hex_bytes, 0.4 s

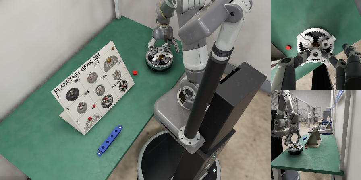R 142 1063 1046, 0 100 1, 98 0 22, 32, tips 0 -29 176, 30 95 176, 0 26 178, -30 95 177. Base. Camera 1199, 0 82 58, 100 1 0

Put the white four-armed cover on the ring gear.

8067EF82B800800800E27800800800800800800800800800800800800800800800
